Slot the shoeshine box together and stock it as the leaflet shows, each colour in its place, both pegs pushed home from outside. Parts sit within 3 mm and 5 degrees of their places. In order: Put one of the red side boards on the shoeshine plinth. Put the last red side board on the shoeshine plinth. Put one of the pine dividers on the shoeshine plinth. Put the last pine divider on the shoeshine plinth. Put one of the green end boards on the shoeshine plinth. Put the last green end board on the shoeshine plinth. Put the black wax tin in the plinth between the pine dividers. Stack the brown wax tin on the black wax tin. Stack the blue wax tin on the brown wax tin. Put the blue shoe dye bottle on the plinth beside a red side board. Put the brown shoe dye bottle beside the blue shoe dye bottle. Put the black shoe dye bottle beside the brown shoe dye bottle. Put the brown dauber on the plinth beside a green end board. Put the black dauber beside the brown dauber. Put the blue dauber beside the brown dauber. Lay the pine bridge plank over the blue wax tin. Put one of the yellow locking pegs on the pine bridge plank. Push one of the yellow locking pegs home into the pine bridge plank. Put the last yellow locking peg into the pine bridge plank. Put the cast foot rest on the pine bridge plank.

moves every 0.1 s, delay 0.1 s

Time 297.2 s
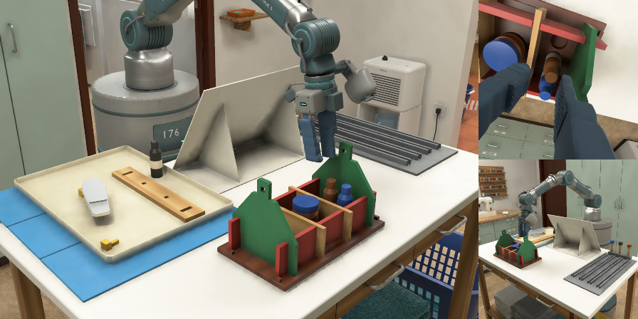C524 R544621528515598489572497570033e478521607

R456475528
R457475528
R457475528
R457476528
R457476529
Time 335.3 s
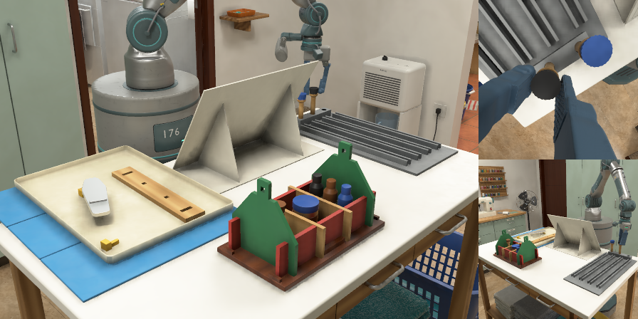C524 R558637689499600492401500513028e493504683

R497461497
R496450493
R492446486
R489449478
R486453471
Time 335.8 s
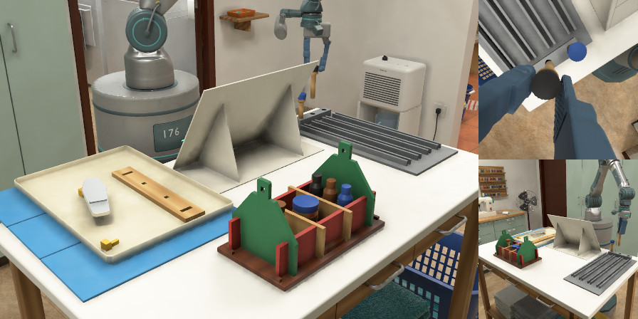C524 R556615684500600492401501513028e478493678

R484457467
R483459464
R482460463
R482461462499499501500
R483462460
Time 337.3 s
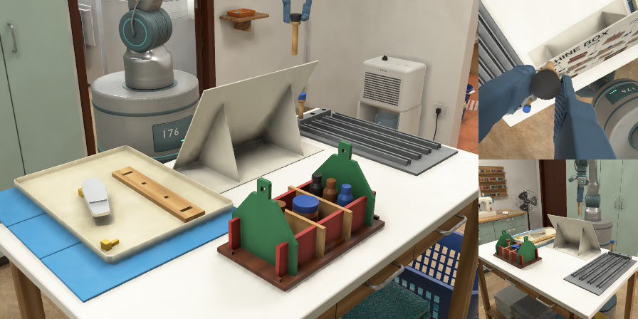C524 R533568615500600493400501506028e451483660

R489513445499497500500
R488515446499497500500
R488515446498497500500
R488517446498497500500
R488518447499497499500
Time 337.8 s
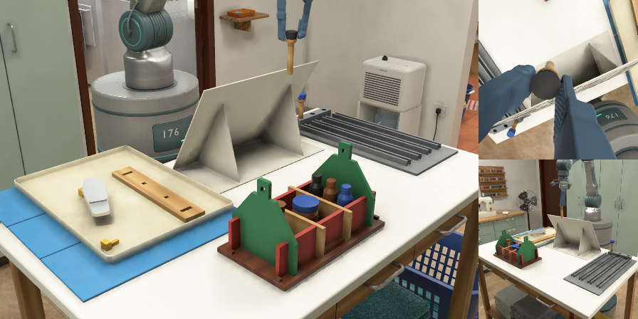C524 R527575586500600492400500500028e457487647

R487519447499497500500
R488520448499497500500
R488521448499497500500
R488521448499497500500
R488521448
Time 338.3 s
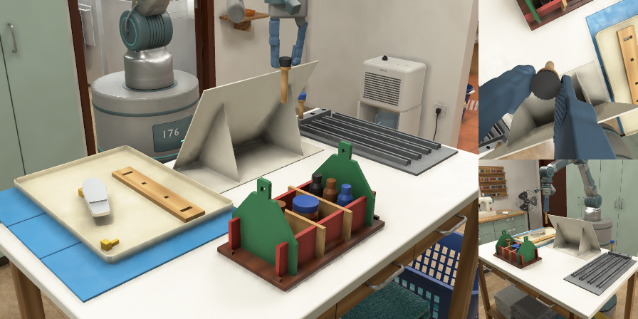C524 R521586558501600493400500494028e463495630

R488522448498498500500
R488522449498497499500
R487522449499497499500
R487523449499498500500
R488524449499498500500
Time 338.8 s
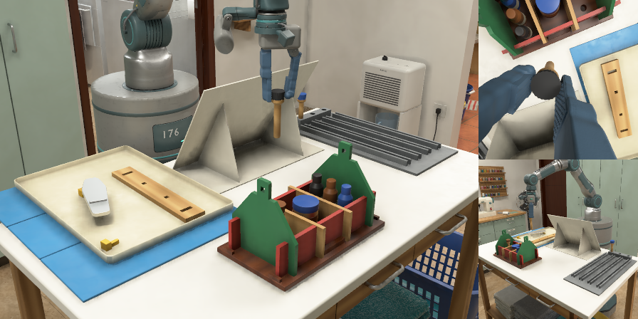C524 R515597530501600492401501490028e466509611

R489524449498497500500
R488524450499497500500
R489525452499498500500
R491532460
R493539471498499500500
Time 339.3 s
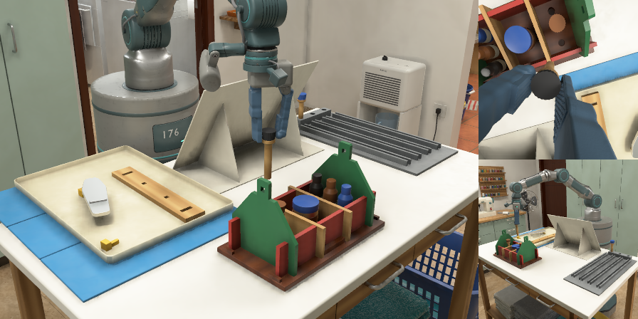C524 R509611502501600492401500485028e467533592

R497543486
R499542497
R500535502
R500525502
R500512502
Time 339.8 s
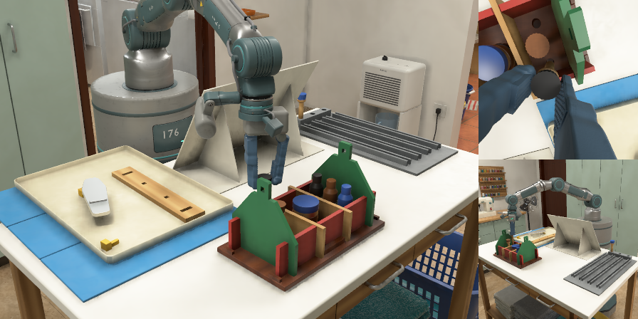C524 R508630497501600491401500485028e468542587

R500503502
hold
hold
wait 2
R500499503
hold
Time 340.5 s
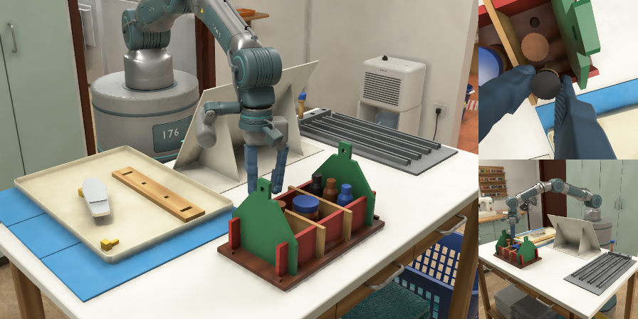C524 R508632497501600491401500485028e468543587

R501498503
hold
hold
hold
R499499501
R499500500501500500500
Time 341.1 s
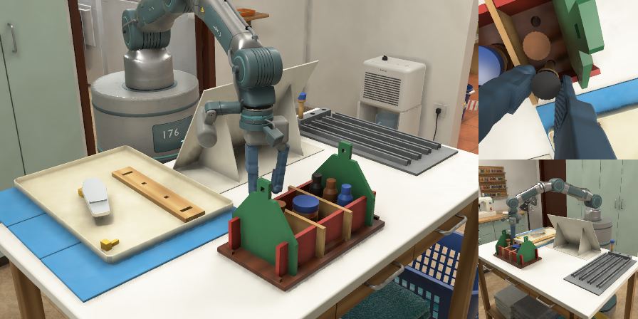C524 R509632498501600491401500485028e468542587

R499501501
hold
R500500502
R500500502
R500502502
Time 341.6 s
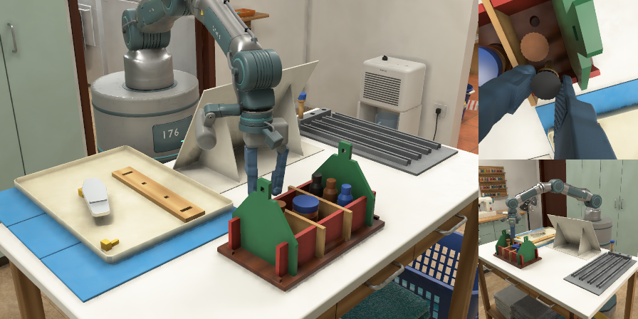C524 R509633497501600492401500485028e468544586

R500502502
R500504502
R500504502
R500503502
hold
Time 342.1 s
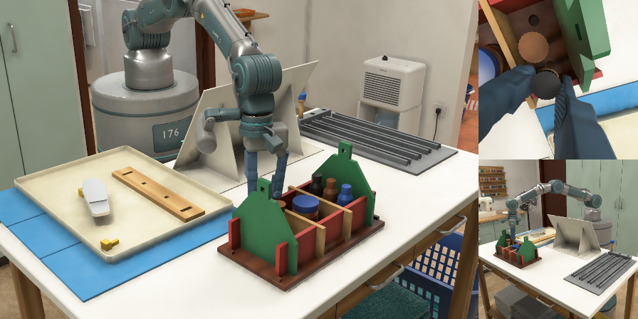C524 R509636497501600492401500485028e469545586

hold
hold
R500502502
R500506502
R500506502
R500503501500499500515
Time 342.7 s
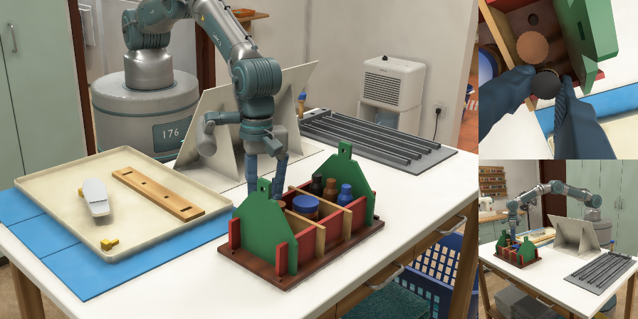C524 R509638497501600492401500485028e469546585

R499501502500499500510
hold
R500498502
hold
R499496502
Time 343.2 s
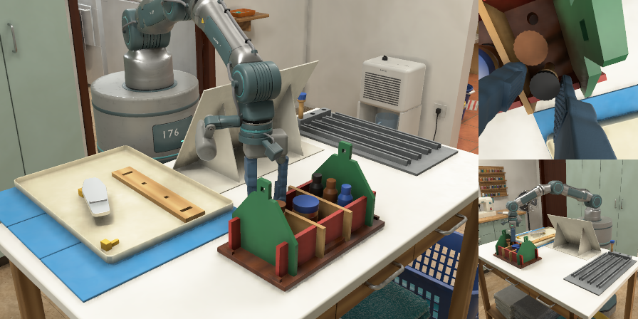C524 R509639497501600492401500484038e469547585

R498493501
R498483501
R499473503499501500504
R502462512
R504458523500500500500
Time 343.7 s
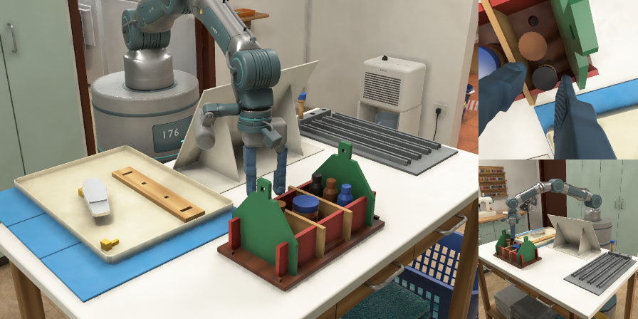C524 R508629499501600491401500485039e468539588

R507461535
R508468544501501500500
R510472548
R509473548
R509473549501501501500
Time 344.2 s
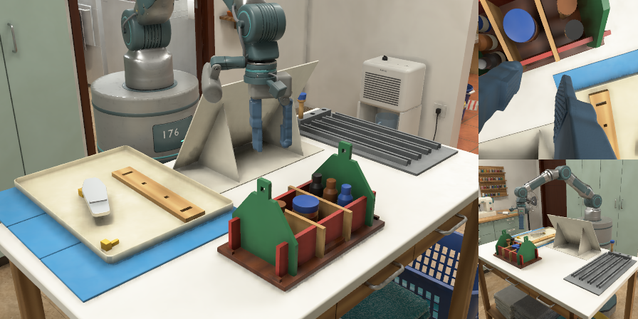C524 R513611523502600491401500485042e467516604

R509473549
R509474549501501500500
R509474549501501500500
R509474549
R509474549502501500500
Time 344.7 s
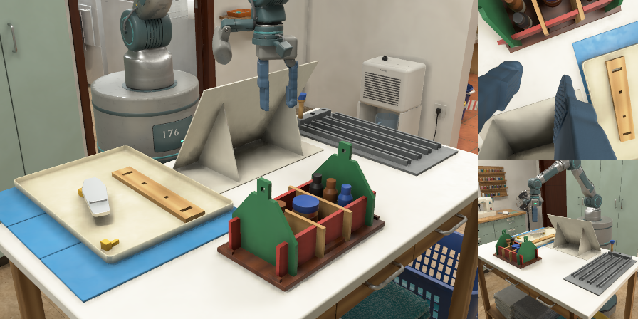C524 R517599546501600491401500487042e464499623

R509475549502502500500
R509476549
R509477549501501501500
R509477550501502501500
R509478550
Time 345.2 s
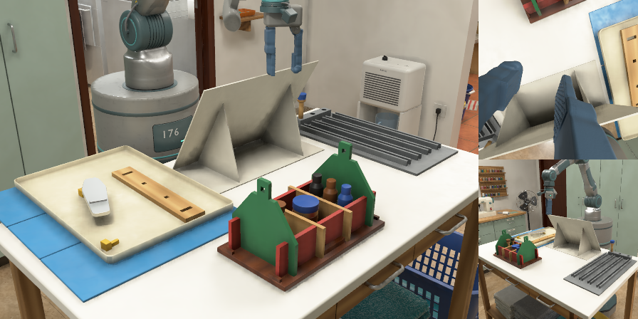C524 R522587572501600492400500490042e459489641

R508479551502501500500
R508481551502502500500
R509484552502503500500
R510489553
R510496553502502500500
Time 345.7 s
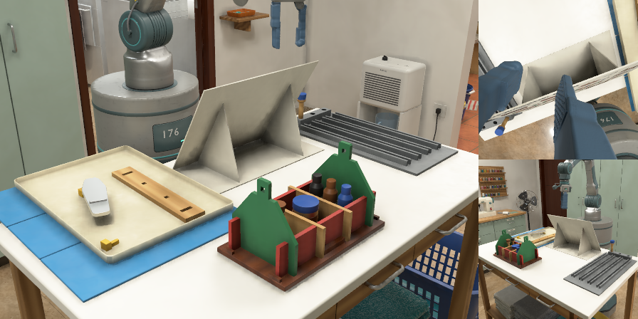C524 R526578600500600493400500494042e452484655

R510504553502503500500
R511511552502504500500
R512518550502503499500
R512522548502503499500
R511525547502503500500
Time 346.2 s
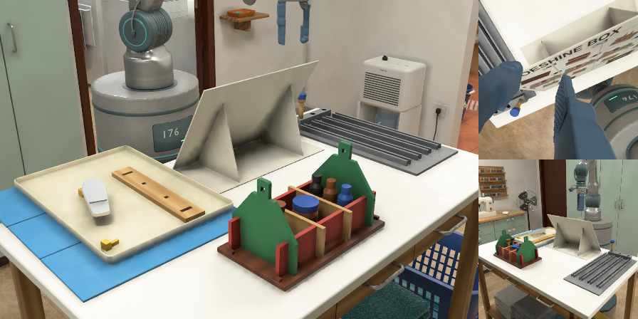C524 R532585627500600495400500500042e451483663

R511527546502503500500
R511530544502503500500
R511531543502503499500
R511533542502503499500
R511534541502503499500
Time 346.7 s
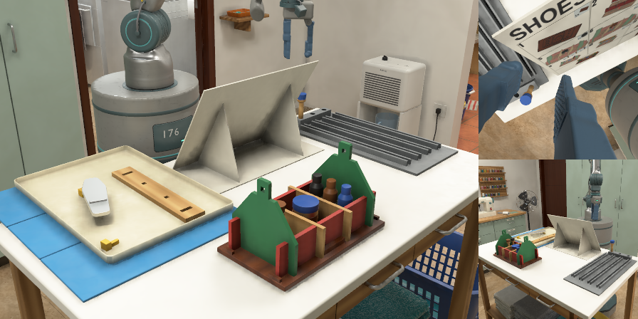C524 R538602650500600497400500506042e460485666

R512534540501503499500
R511535540501503499500
R511536540502503500500
R510535537502502500500
R509529530502502499500
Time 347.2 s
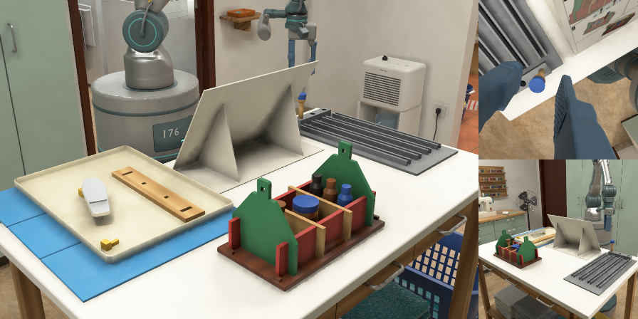C524 R544621671499600499401499511042e475491672

R506521522
R502511512501501499500
R500503504
hold
hold
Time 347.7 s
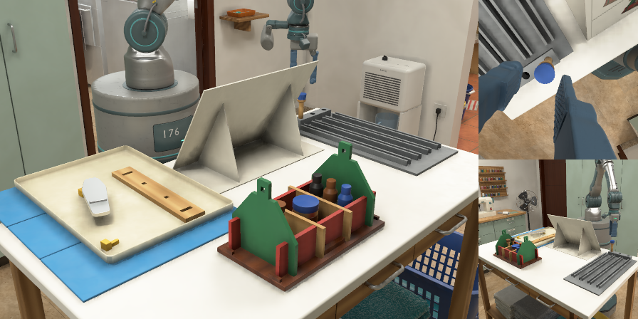C524 R546627677500600500401500512042e480494674

hold
hold
R498499499
hold
hold
hold
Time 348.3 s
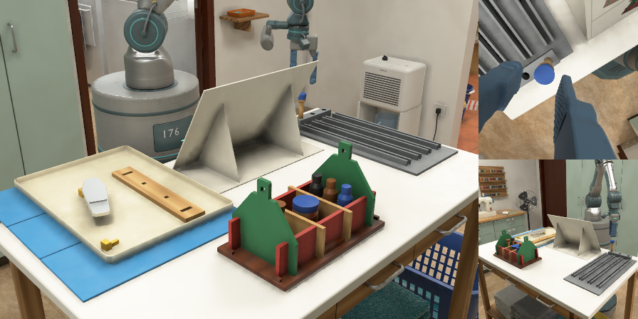C524 R545627676500600500401500512042e480494674

R499506499
R499515498
R499526499
R500532500500500499500
R501524500
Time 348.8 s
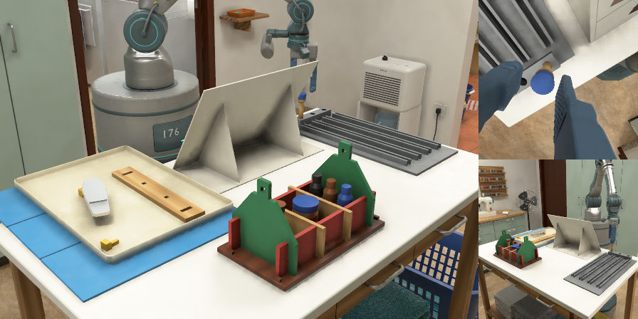C524 R546637676500600500401500512042e487498674

R501511500
R500502500
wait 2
R499499500500500500460
R499499500500500500460
R498499500500500500460
R498498500
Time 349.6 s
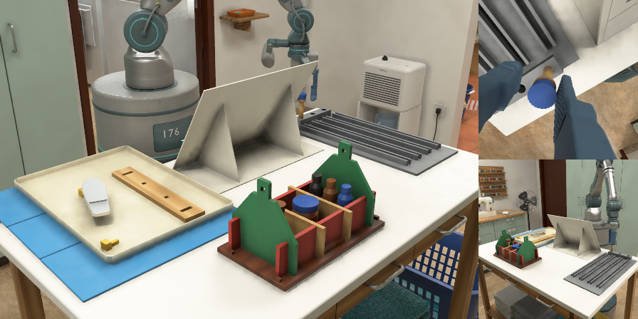C524 R547641676500600500401500512042e489500674

hold
hold
R499499500500500500466
hold
R499498500
R499494500
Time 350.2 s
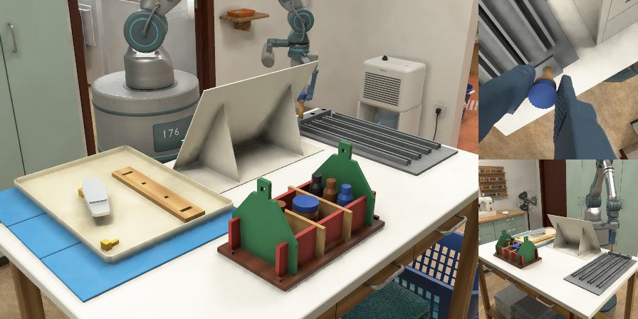C524 R547640676500600500401500512028e489500674

R499488500
R499480500
R498474500
R498462500
R499450500
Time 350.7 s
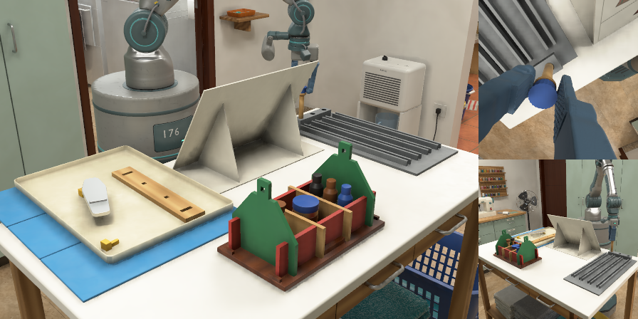C524 R547629676501600500401501512028e481495674

R499443499
R497443498
R496444494
R494445490
R491447484
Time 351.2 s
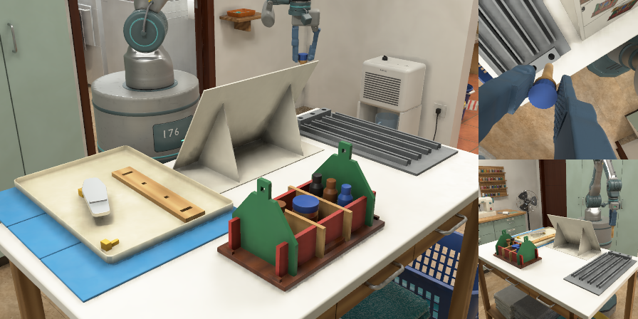C524 R545599673501600500401501512028e463486672

R488450479
R484454472
R482458467
R479465462
R478472458
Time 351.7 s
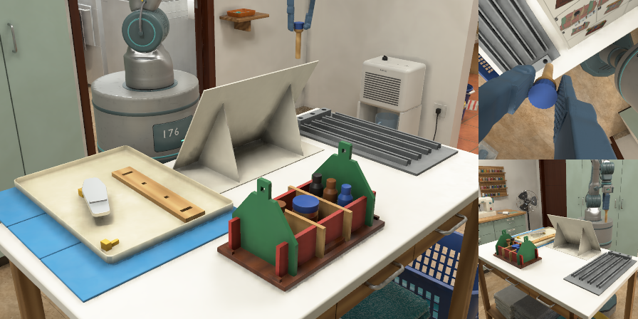C524 R539578660501600501401501512028e448482669

R476479454
R474484452
R473488451
R473492451
R474495450
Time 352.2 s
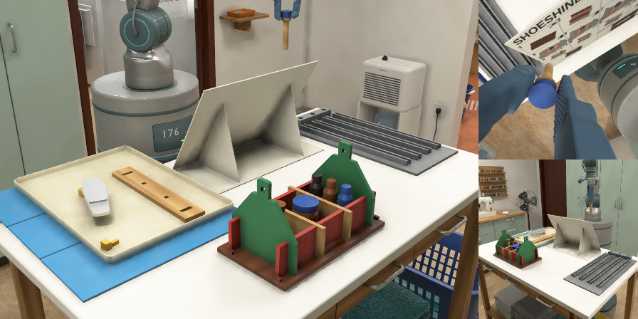C524 R526569635501600501401501512028e440481667

R473496450
R473496450
R473496450
R474497450
R474497449
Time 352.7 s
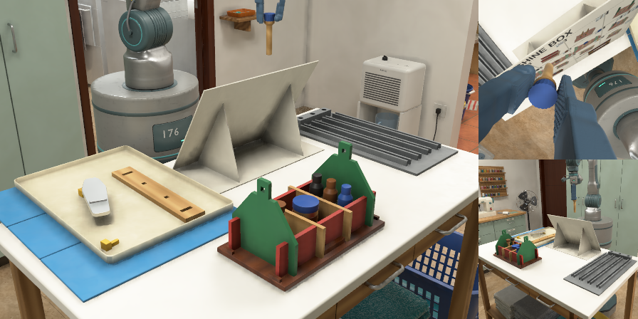C524 R513566608501600501401501512028e439481663

R473497450
R473496450500500500500
R473496450
R474497450
R474497450
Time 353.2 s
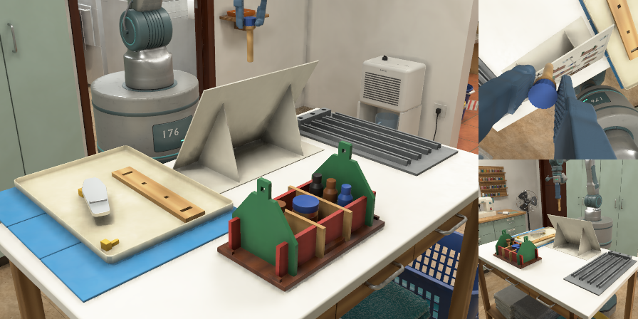C524 R500565581502600501401501512028e442483653

R475497452
R479497461
R484498472
R491499485
hold
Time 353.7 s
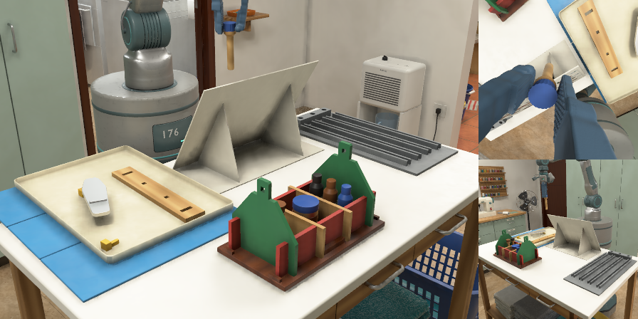C524 R490563561501600501401501512028e444485643

hold
hold
hold
hold
R501499502
hold
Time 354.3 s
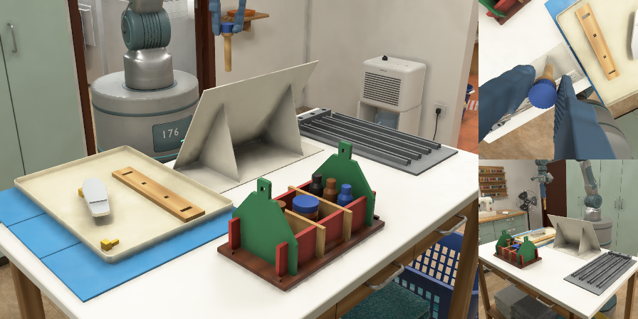C524 R490563560501600500401501512028e444485643

hold
hold
hold
B499498502
B496495506
B492491510
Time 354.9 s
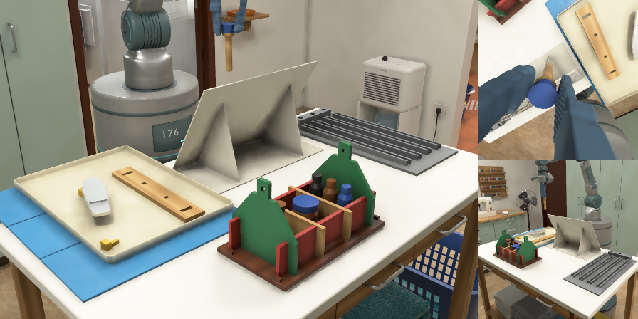C524 R490564561501600500401501511028e443485643

B489487514
B486483518
B483479522
B481476526
B478472530
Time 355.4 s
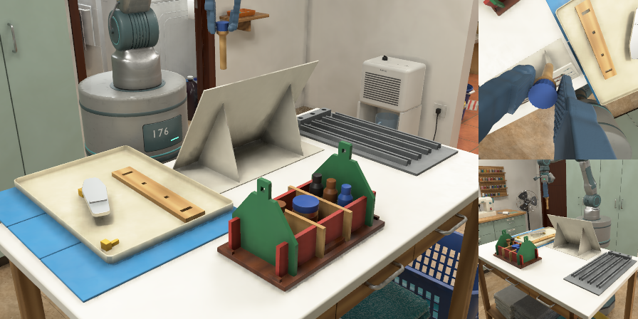C524 R485563566501600500400501504028e433485644

B475468534
B473465538
B471462541
B468459544
B466456547
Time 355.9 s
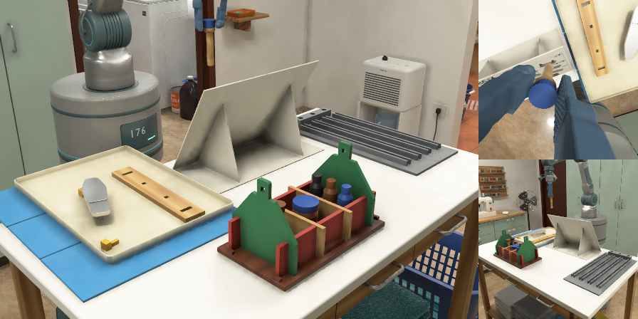C524 R477564575500600500401501490028e414485645

B464453549
B462450552
B460448555
B459446557
B458445558
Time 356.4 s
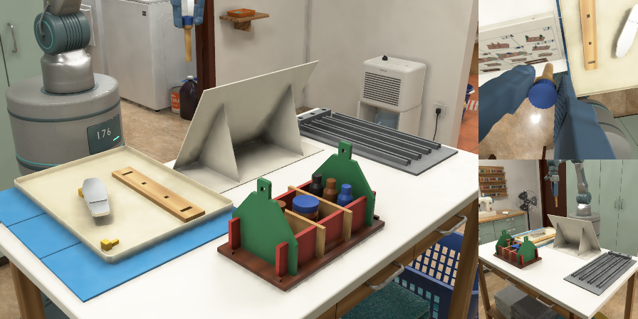C524 R462563584500600500404501470028e387485641

B457443560
B456441562
B456440563
B455439564
B455439564
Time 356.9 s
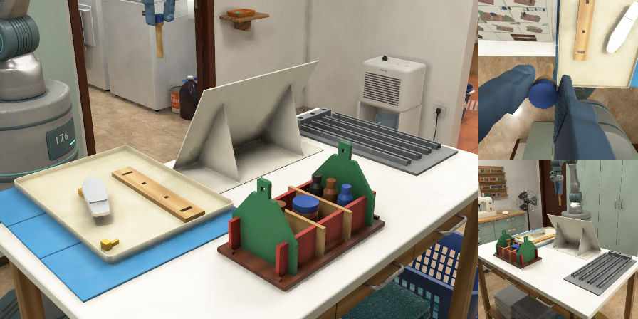C524 R444563592500600500414501449028e358485630

B454439564
B454439564
B454438564
B455439564
B456440563
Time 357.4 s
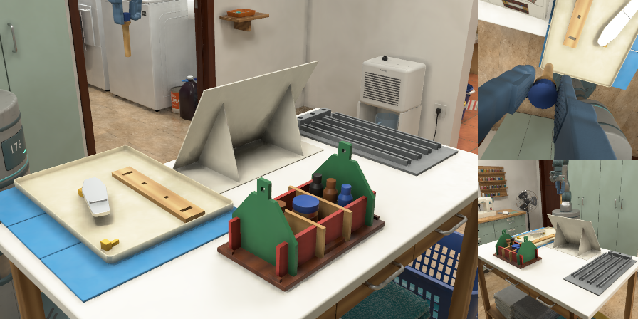C524 R423563595500600501428501430028e331485611

B457441562
B457443560
B458445558
B459446557
B461448555
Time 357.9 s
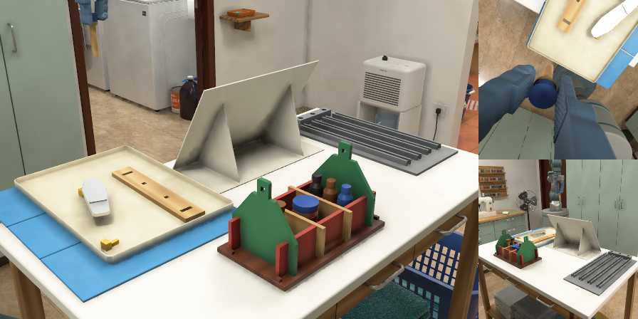C524 R404563593500600501445501416028e310485589

B463451552
B464453549
B466456547
B468459544
B471462541
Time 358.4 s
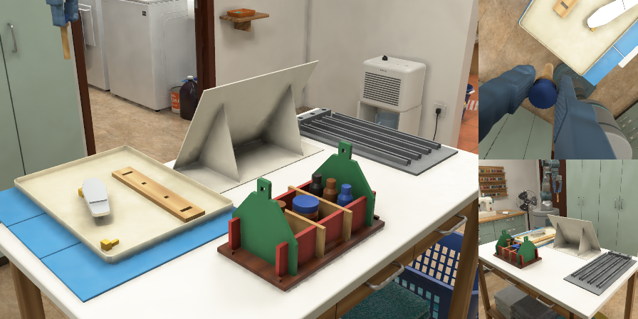C524 R387563588500600501463501407028e297485568

B473465537
B475468533
B478472530
B481476526
B484480522
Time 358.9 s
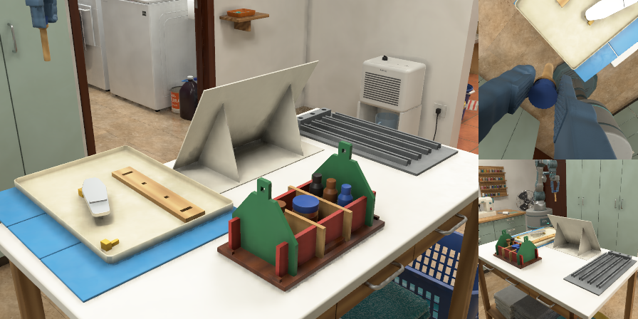C524 R379563584500600501473501404028e291485552

B486483518
B489487514
B493491510
B496495506
hold
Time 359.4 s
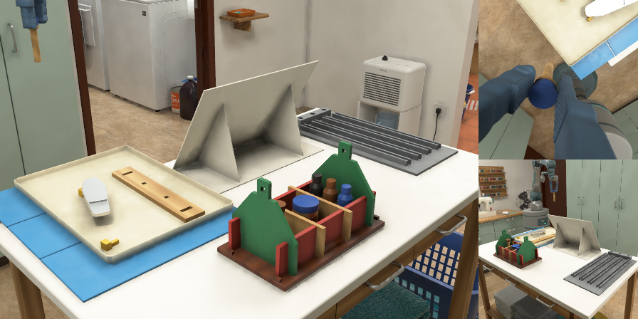C524 R376563582500600501477501403028e289485546

hold
hold
hold
hold
B500498500
B501493501
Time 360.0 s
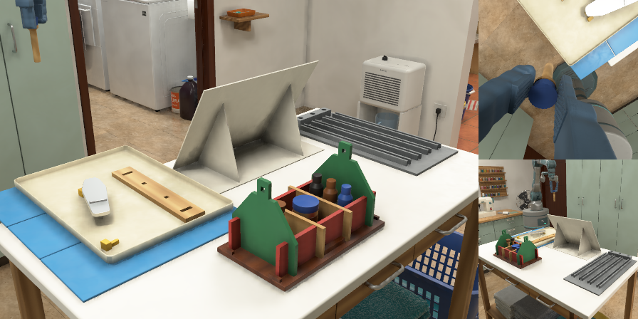C524 R376563582500600501477501403028e289485546

B501487502
B502481503
B502476504
B503470505
B503465505
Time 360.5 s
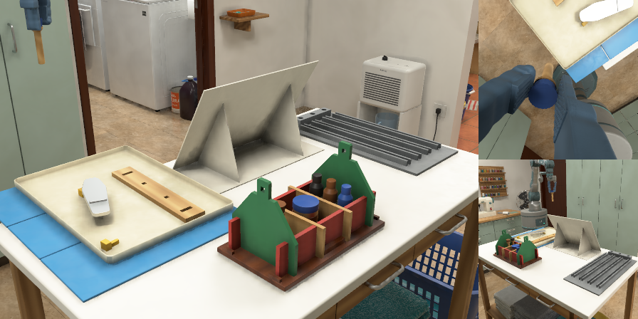C524 R382563575500600501479501402028e296485538

B504460506
B504455507
B505450507
B505445508
B506441509
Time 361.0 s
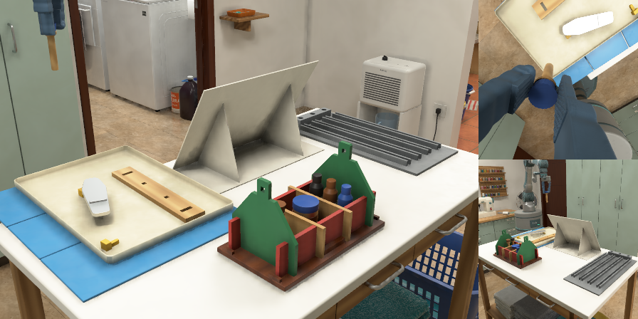C524 R396563559500600501481501402028e311485519

B506438509
B507435510
B507433510
B507430511
B507428511
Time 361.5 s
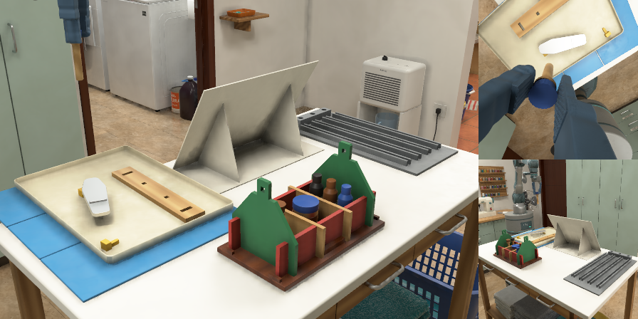C524 R417564537500600501485501401028e333485494

B507426511
B507425511
B508425511
B508425511
B507425511
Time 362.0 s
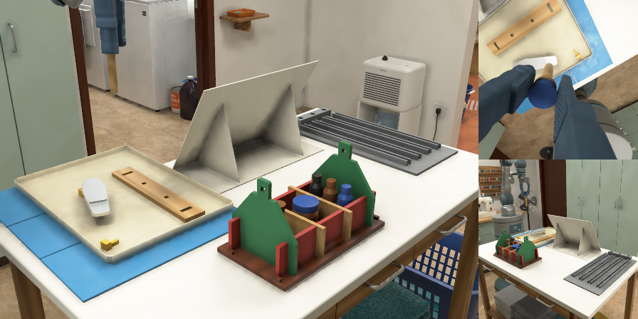C524 R442563513500600501489501401028e360485466

B507426511
B508427511
B507429511
B507431511
B507434510
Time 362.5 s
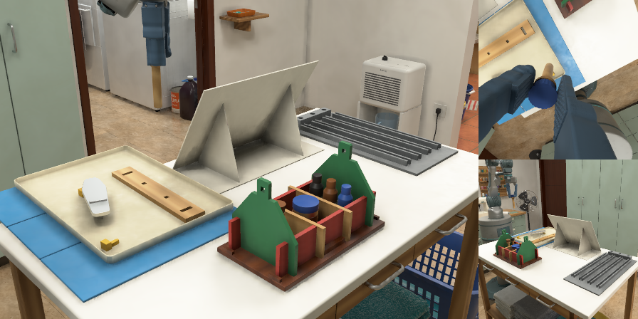C524 R467564490500600501493501400028e387485441

B506437509
B505440509
B505443509
B505448508
B505453507
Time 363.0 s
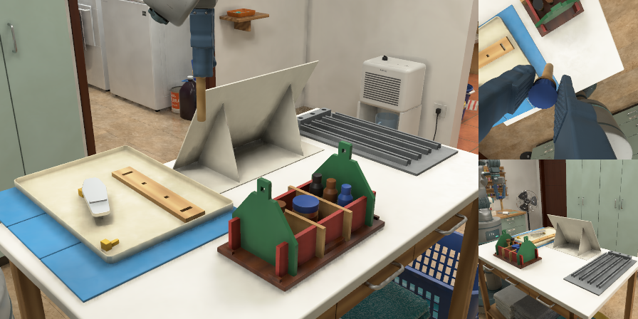C524 R488563472500600501496501400028e409485421

B505457506
B504462506
B503468505
B502473504
B502479503
